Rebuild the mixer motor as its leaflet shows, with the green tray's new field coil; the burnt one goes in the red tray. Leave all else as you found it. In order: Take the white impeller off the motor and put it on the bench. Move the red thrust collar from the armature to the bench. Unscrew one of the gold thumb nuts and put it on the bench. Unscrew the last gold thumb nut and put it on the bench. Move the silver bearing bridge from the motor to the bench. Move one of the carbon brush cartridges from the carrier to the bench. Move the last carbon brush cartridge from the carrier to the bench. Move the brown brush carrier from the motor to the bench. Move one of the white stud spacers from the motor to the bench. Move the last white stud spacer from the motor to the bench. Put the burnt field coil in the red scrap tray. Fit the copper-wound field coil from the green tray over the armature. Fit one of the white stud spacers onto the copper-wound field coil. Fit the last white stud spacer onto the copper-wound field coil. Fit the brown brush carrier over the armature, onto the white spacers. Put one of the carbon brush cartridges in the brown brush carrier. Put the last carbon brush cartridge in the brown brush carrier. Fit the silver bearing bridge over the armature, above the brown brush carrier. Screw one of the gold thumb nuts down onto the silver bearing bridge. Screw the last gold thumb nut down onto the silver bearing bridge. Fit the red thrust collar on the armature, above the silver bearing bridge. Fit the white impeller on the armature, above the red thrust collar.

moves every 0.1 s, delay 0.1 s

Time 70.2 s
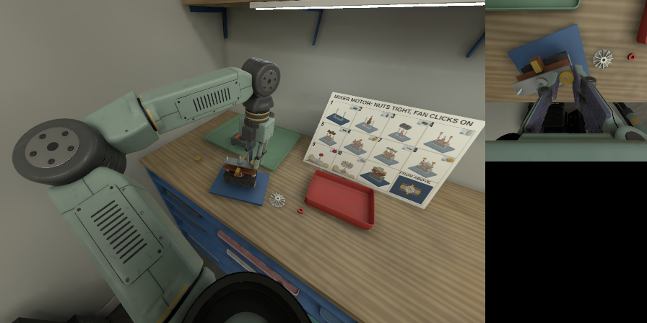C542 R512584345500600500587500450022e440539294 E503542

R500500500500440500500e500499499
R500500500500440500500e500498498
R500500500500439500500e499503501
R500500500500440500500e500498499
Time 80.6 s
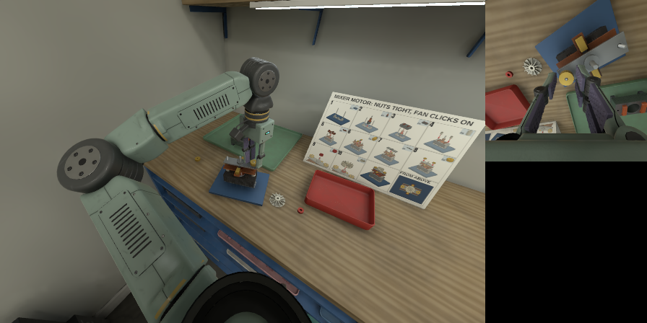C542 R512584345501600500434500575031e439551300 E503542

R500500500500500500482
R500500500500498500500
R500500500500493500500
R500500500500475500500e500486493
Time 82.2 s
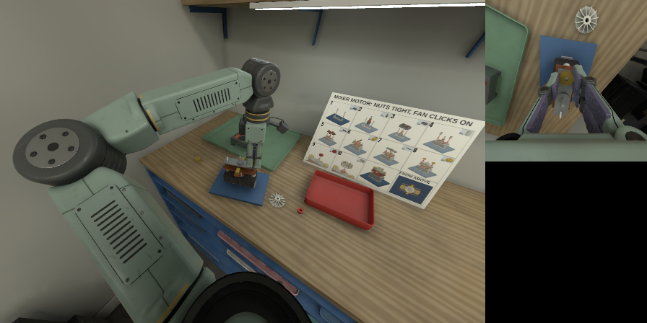C542 R512584345500600500496500400022e439539294 E503542

R500500500500440500500e499500499
R499500500500440500500e500498498
R500500500500440500500e499502500
R500500500501440500500e499499499
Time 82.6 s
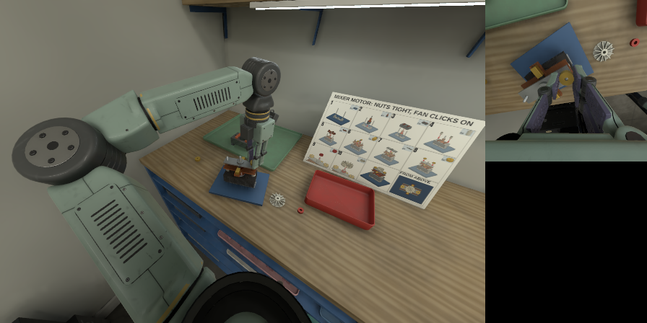C542 R512584345500600500575500434022e440538294 E503542

R500500500501439500500e499499499
R500500500500440500500e499502501
R500500500500441500500e500498498
R500500500500440500500e500498498
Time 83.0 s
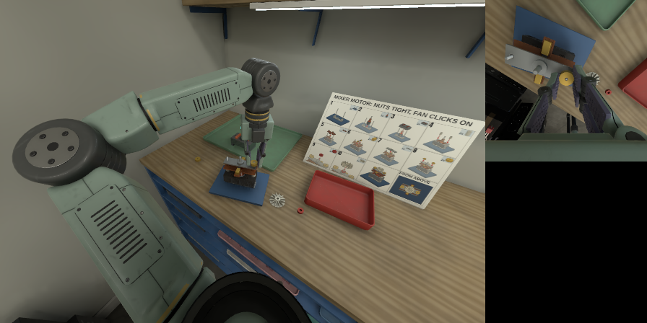C542 R512584345500600500598500518022e439539294 E503542

R500500500500438500500e499502500
R500500500500440500500e499501500
R500500500500440500500e499501500
R500500500500439500500e501492495
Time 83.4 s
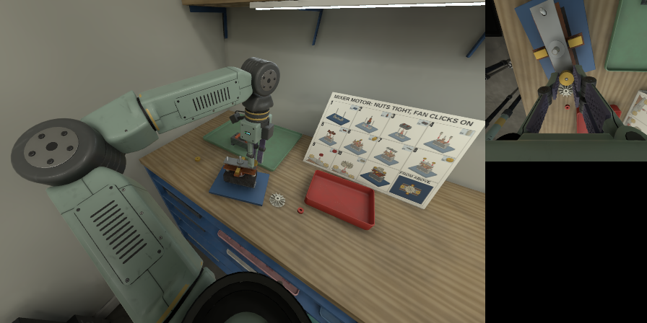C542 R512584345500600499548500588022e440538294 E503542

R500500500500443500500
R500500500500466500500
R500500500500488500500
hold
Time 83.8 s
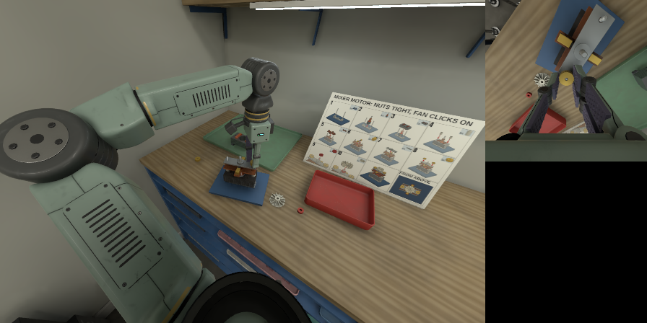C542 R512584345500600500475501597022e440533291 E503542

hold
R500500500500523500514
R500500500500545500509e495523513
R500501500500554500500
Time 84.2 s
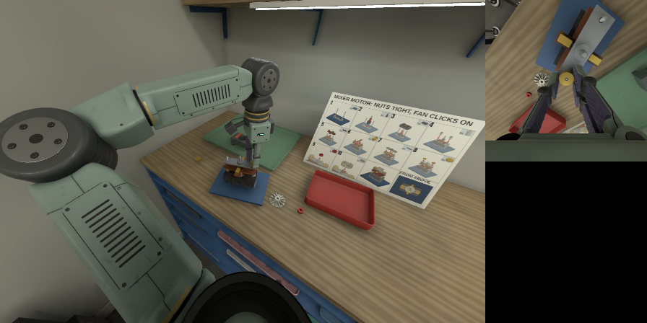C542 R512584345500600500486501599024e440534291 E503542

R500501500500554500500
R500500500500555500500
R500500501500554500500e500514508
R500501500500555500500e500509505
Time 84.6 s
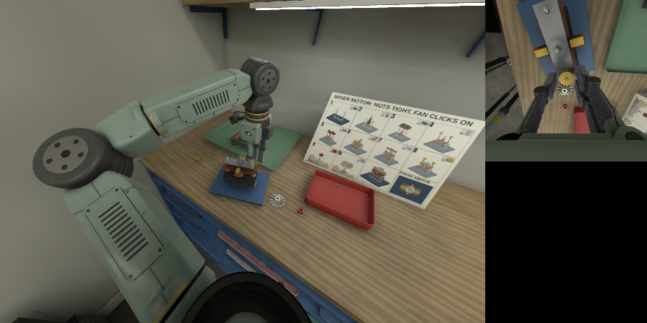C542 R512584345500600500562500579031e439545297 E503542

R500500500501554500500e500502501
R500500500501554500500e500502501
R500500500500555501500e501499501
R500500500500554501500e501500501
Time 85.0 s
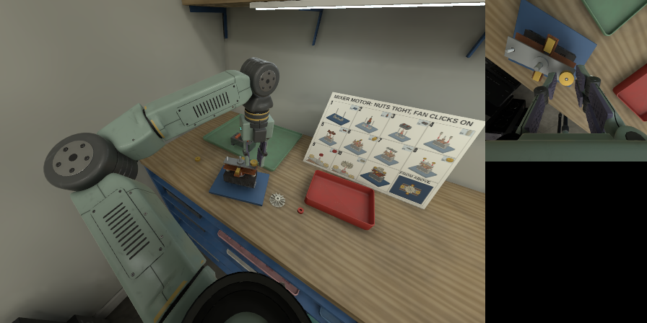C542 R512584345500600500600500509031e438548298 E503542

R500500500500555500500e500496498
R500500500500554500500e500502501
R500500500500555500500e500500500
R501501500500555500500e500500500
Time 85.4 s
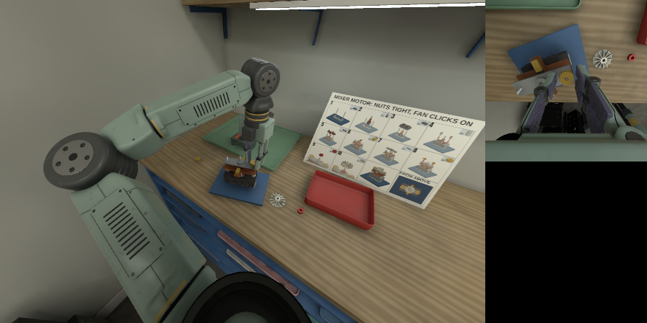C542 R512584345500600500575501434031e439547299 E503542

R500500500500554500500e500497498
R500500500500555500500e501501501
R500500501500551500500e501499500
R501500501500532500500
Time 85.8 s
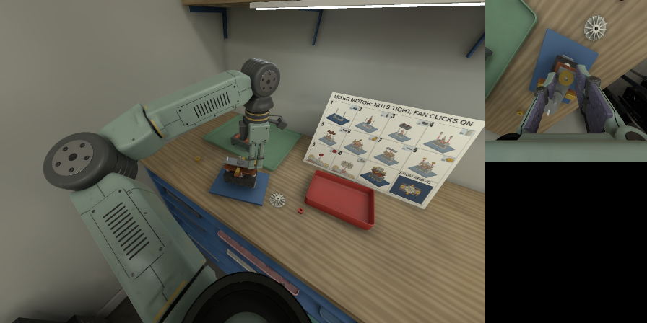C542 R512584345500600500503500400031e439547298 E503542

R500500500
hold
hold
R500500500500498500482
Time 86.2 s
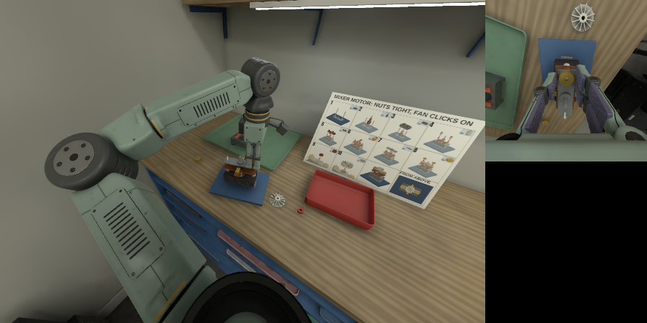C542 R512584345500600500475500403031e439547298 E503542

R500500500500494500500
R500500500500477500500
R500500500500459500500
R500499500500450500500
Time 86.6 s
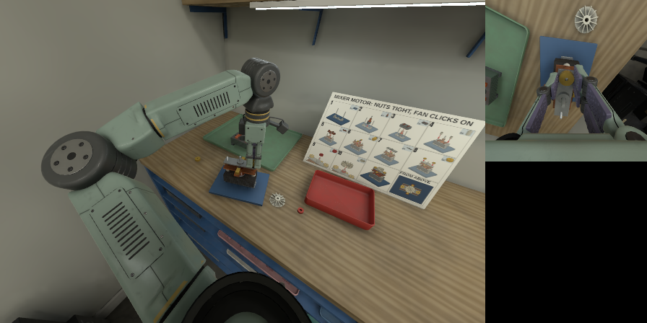C542 R512584345500600500491500400023e439545297 E503542

R500500500500448500500e502483491
R500499500500447500500e501490494
R500499500500446500500e500500500
R500499500500445500500e499501500
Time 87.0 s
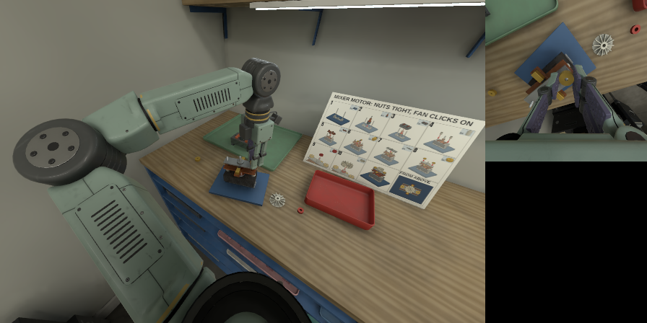C542 R512584345500600500562500422022e440538294 E503542

R500499500500446500500e499501500
R500499500500446500500e499502501
R500499500500446500500e499500499
R500499500501446500500e499501500
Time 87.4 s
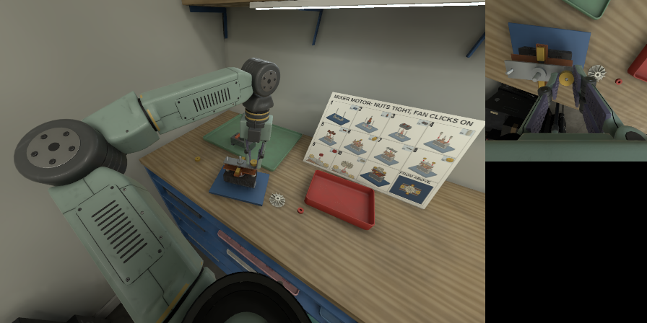C542 R512584345500600499600500491022e439539294 E503542

R500499500501446500500e500496497
R500499500500446500500e500498499
R500499500500445500500e500498499
R500499500500446500500e500500500
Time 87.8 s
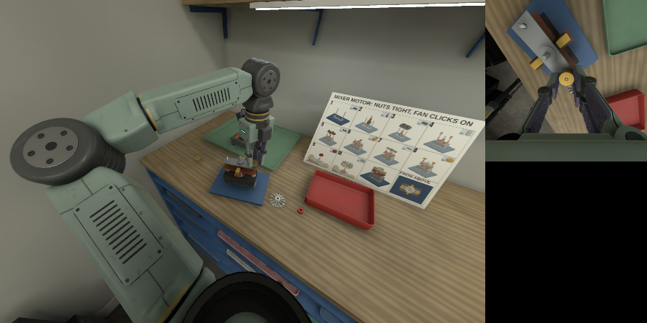C542 R512584345500600500575500566022e439539294 E503542

R500500500500445500500e499502500
R500499500500446500500e500499499
R500498500500449500500
R500498500500468500500
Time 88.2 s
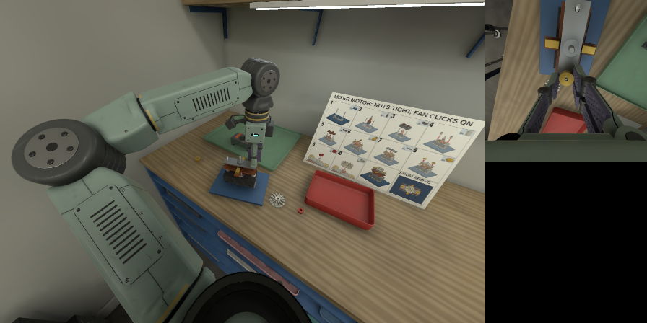C542 R512584345500600500504500600022e439538294 E503542

hold
hold
hold
R500493499
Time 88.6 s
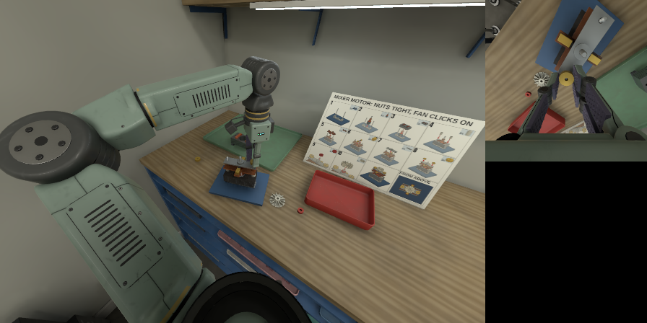C542 R512584345500600500476500597022e440535292 E503542

R502486499500501500500
R512488499500508500500
R524495498500516500500e512503517
R536507497500520500500e518506525
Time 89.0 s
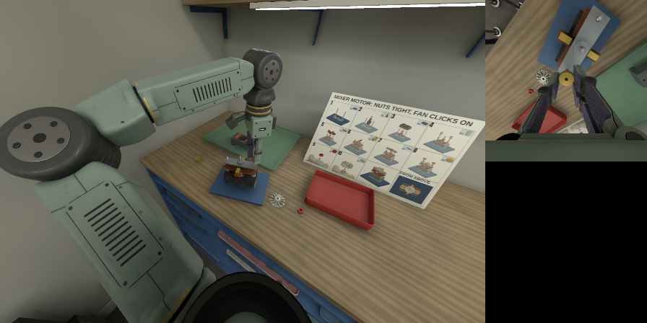C542 R514580345500600500481500598022e442533293 E503542

R544517496500521500500e523508529
R546524495500521500500e525510530
R545529495500520500500e525512529
R540534495500518499500e523515527
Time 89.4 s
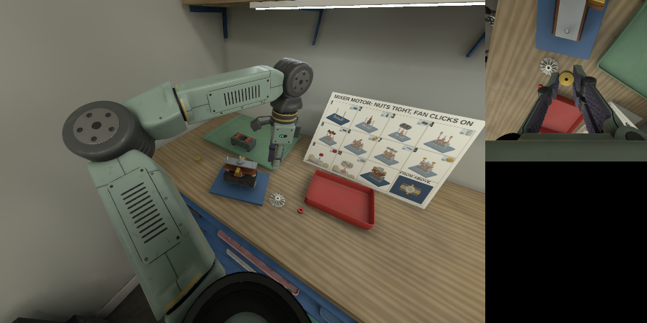C542 R532586343499600499512501599022e451536305 E503542

R536539496501517499500e521519525
R528540497501514499500
R520538498500512499500
R511532499500508499500
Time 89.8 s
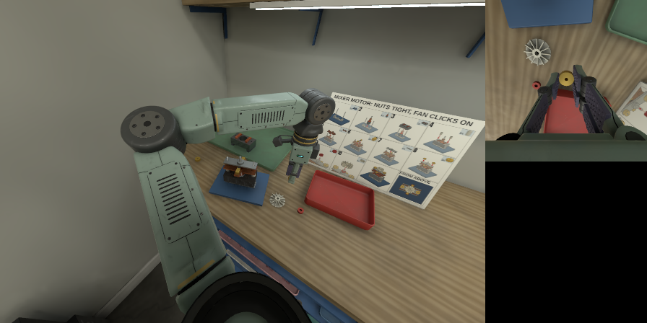C542 R547602342499600500536501593022e461544315 E503542

R505526499500505499500
R501517500
R500510500500501500500
R500505500
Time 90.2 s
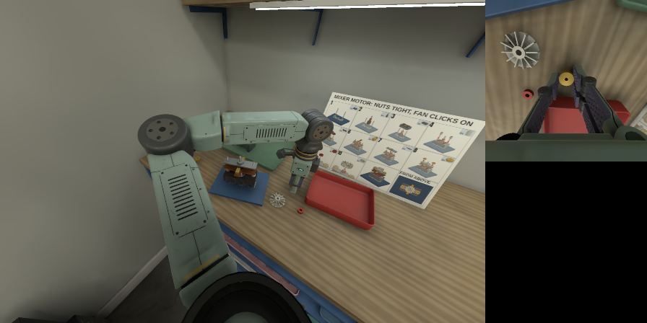C542 R550613341500600499544501590022e463549319 E503542

hold
hold
R500500500500500500524
hold
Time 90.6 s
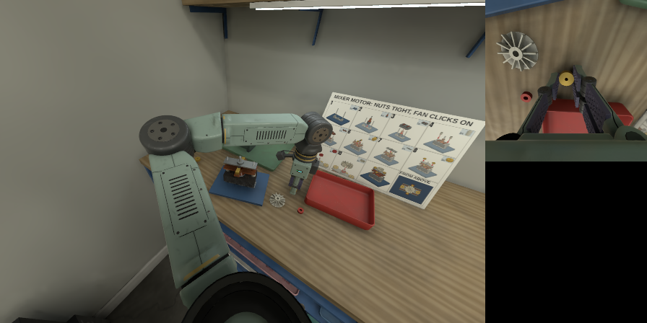C542 R550614341500600499545501590022e463550319 E503542

hold
hold
hold
hold
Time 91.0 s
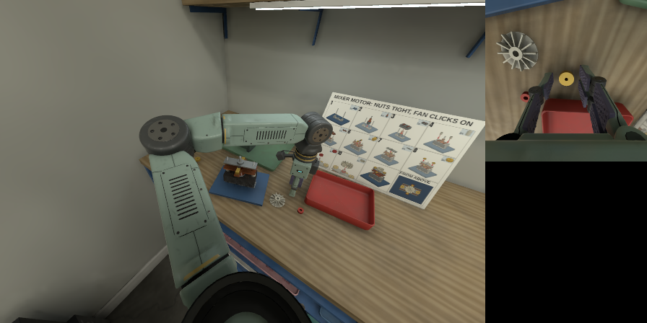C542 R550614341500600499545501590046e463550319 E503542

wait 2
R499499500
R499494500
R499486500
R497473501501499500500
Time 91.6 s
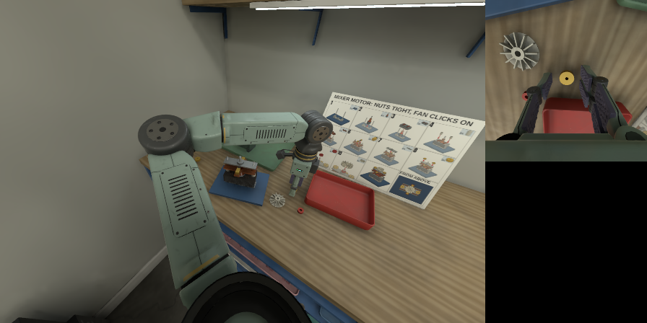C542 R550613341500600499545501589046e463549319 E503542

R492461502500498500500
R482456503500497500500e488485486
R473458504500497500500e482488483
R465462506500497500500
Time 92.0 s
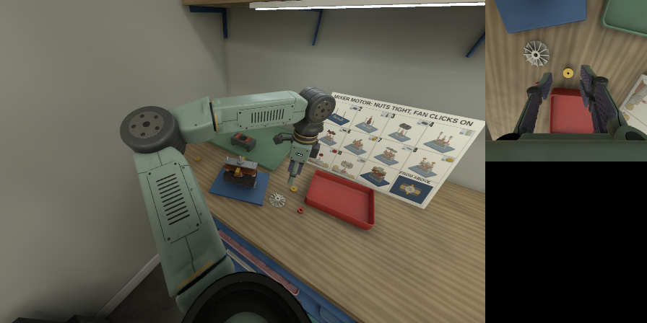C542 R545596342500600500542500591046e460543314 E503542

R459466506499497500500
R454472506499496501500
R453477507500496501500
R453482508500496500500e476502478
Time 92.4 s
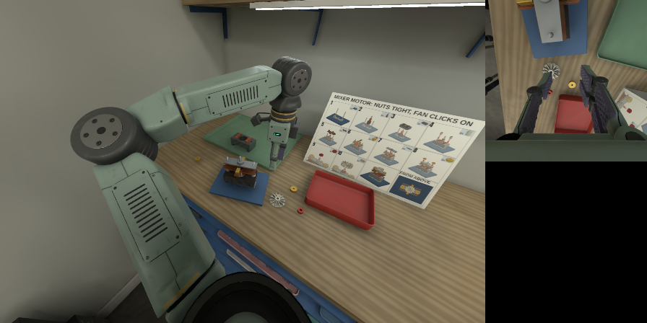C542 R527582345500600500537500593046e449539304 E503542

R452485508499496500500e477505479
R457491507499497501500e482504482
R465496505500497501500e486503484
R475500504500497501500e489504489
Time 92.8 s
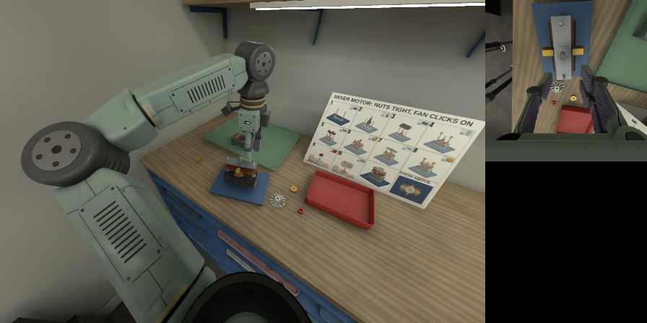C542 R507577348501600500532500595046e440540295 E503542

R483503503500498501500
R491504501
R496504500500499500500
hold
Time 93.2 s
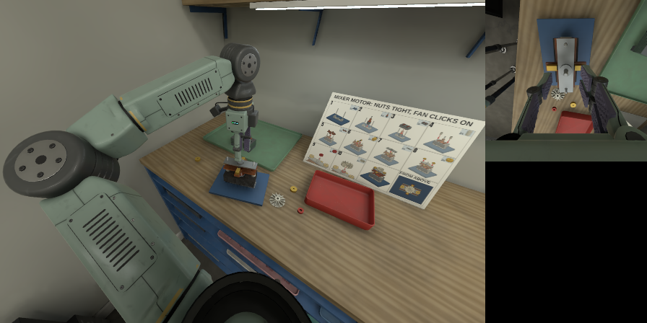C542 R501578349500600500530500595046e436542292 E503542

hold
hold
R500509500
R500517500
R500519500
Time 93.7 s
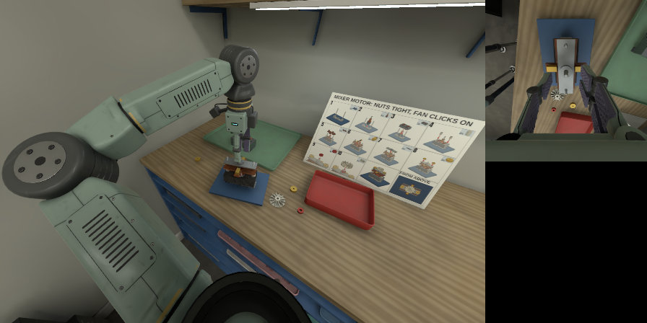C542 R501580349500600500529500596046e435543291 E503542

R500517500
R500511500
R500506500
R500503500
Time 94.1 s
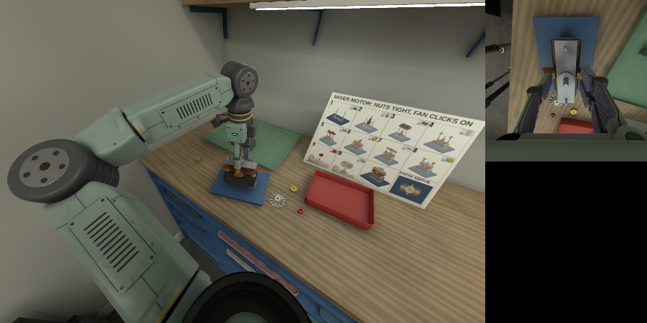C542 R501587349500600500529500596046e434546291 E503542

hold
hold
hold
R500500500500499500474
hold
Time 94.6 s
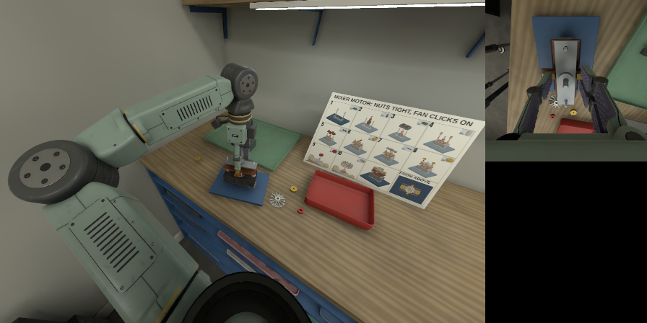C542 R501587349500600500529500596046e434546291 E503542

hold
hold
hold
hold
